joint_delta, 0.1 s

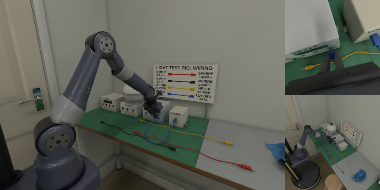R joints 16 38 88 19 25 -31, 614 -124 60, 52 0 -86, -1 -100 -1, 16. Torso joints 433. Base. Camera -133 -486 412, 82 51 -24, 53 -85 -2

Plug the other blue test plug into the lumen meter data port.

R498508485495504508484
